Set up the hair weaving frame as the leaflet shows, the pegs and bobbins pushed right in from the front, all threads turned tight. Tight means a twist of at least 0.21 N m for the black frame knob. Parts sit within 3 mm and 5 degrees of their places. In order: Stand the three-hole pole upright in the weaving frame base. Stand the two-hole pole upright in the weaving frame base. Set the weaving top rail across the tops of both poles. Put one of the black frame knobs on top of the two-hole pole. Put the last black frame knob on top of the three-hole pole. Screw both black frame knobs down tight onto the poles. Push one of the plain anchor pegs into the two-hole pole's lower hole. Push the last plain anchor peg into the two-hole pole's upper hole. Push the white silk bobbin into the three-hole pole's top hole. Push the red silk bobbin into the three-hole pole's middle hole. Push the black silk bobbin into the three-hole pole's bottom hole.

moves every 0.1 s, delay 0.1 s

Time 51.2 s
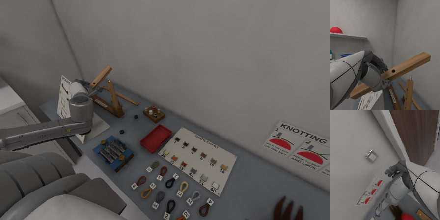C541 R660553244481542589591542500104t509490633i525612635m507613635r489613631e616582141 L409598413505558582578549460018t516467634i526432635m507432635r488453560e364573302 E537542

Lt501473490
Lt501473490
Lt501473490 B500504500
Lt501473490 B500510500
Lt501473490 B500517500
Lt501473490 B500524500
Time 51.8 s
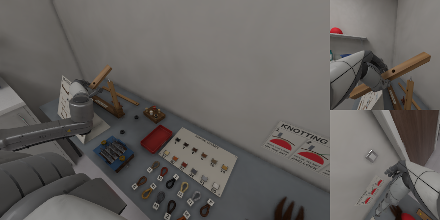C540 R660554245481542589591543500104t509490633i525612635m507613635r489613631e615582142 L409597414505557582577550461018t516467634i526432635m507432635r488453560e363573303 E536542

Lt501473490 B500531499
L497501500t501473490 B500537499
Lt501473490 B500543499
Lt501473490 B500548500
Lt501473490 B500553500
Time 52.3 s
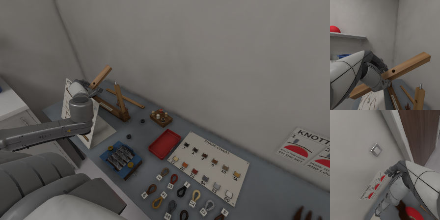C541 R660553244481542589591542500104t509490633i525612635m507613635r489613631e615582141 L409598413505557582578550461018t516467634i526432635m507432635r488453560e364573302 E536542

Lt501473490 B500558499
Lt501473490 B500562499
Lt501473490 B500566499
Lt501473490m499514494 B501568500
Lt501473490 B501570499
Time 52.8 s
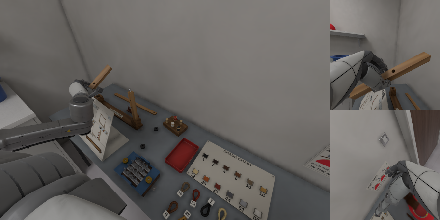C541 R660553244481542589591542500104t509490633i525612635m507613635r489613631e612582143 L409598413505557582578549461018t516467634i526432635m507432635r488453560e361573305 E536542

Lt501473490 B500571499
Lt501473490 B500572499
Lt501473490 B500572500
Lt501473490 B500571499
Lt501473490 B500570499
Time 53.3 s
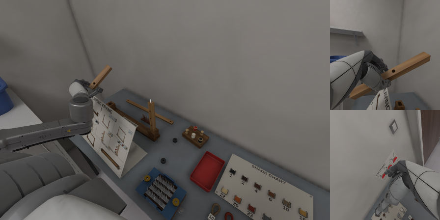C541 R660553244481542589591542500104t509490633i525612635m507613635r489613631e613582143 L409598413505557582578549461018t516467634i526432635m507432635r488453560e361573304 E537542

Lt500473490 B500567499
Lt500473490 B500564500
Lt500473490 B500561499
Lt500473490 B500557499
Lt500473490 B500552499
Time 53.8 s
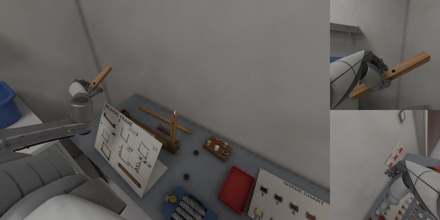C541 R660553244481542589591542499104t509490633i525612635m507613635r489613631e613582142 L409598413505557582578549461018t516467634i526432635m507432635r488453560e362573304 E537542

Lt500473490 B500547500
Lt500473490 B500541500
Lt500473490 B500535500
Lt500473490 B500529500
Lt500473490 B500522500
